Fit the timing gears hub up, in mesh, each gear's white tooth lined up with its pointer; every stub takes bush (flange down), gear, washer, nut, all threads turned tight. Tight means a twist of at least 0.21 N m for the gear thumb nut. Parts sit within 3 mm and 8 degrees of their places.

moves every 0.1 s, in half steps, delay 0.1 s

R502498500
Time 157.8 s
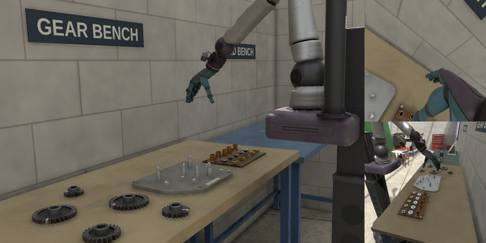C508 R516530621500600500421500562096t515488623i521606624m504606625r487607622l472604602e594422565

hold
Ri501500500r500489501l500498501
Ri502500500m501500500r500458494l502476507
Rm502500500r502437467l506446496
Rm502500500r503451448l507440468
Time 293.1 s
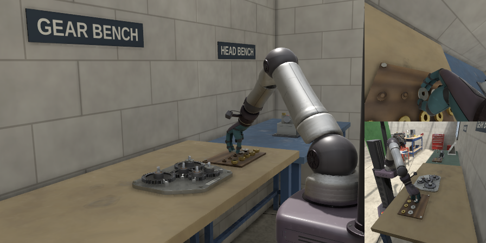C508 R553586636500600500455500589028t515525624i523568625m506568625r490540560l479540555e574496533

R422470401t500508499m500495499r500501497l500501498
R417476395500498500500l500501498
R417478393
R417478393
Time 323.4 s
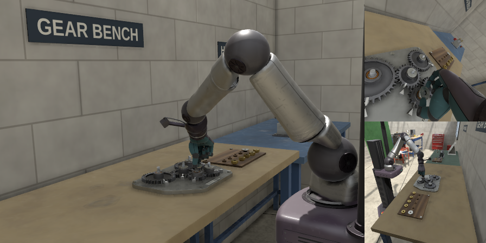C508 R509583555500600500523500597017t517524607i517567608m506545564r490541558l478542552e534491454

hold
hold
R502502500
R502504500
R502510500
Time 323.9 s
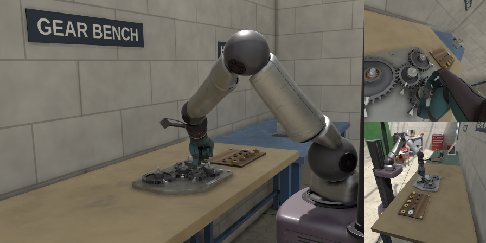C508 R509583555500600500523500597017t517524607i517567608m506545564r490541558l478542552e534491454

R502514502
R502518502
R502518502t499503498r500501500
R502512500
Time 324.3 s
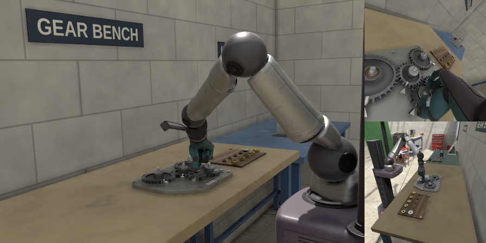C508 R509586555500600500523500597017t517524607i517567608m506545564r490541558l478542552e533492454

hold
R504502500
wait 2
R502498500t500502499i501496499
R502494500t500501500i500499500
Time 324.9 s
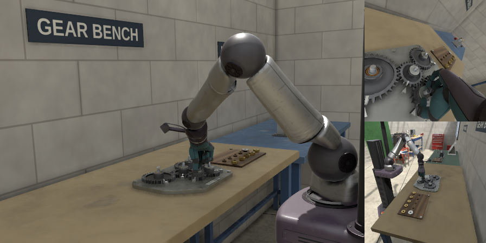C508 R509587555500600500523500597017t517525607i517568608m506545564r490542558l478542552e532493455

R502482500t500499500i500501500
R504468502t499496500i499503500
R504454502t499494500i499506500
R504448500t499495500i499507500m500499504r500498503l500499502
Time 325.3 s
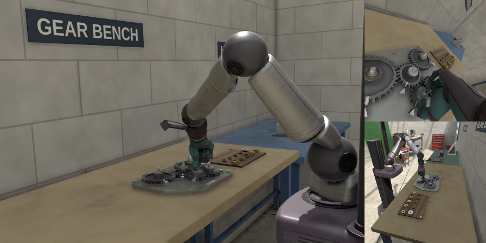C508 R509584555500600500523500597020t516522607i517570608m506545564r490542558l478542552e533492454

R502452500t500497500m500500506r500497504l501497503
R500464500m500500506l500499503
R502480502m500500505r500500505l500500502
Rm500499504l500500502
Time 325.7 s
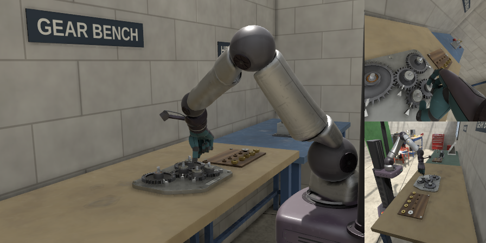C508 R509577555500600500523500597027t516518607i516576608m506544571r490539562l478540555e537489453

Rr500501503
Rr500500502l500500502
Rr500500501
Rl501500502
Rt500500501i500501502m500500501
Rt501496508i500507510m499501512
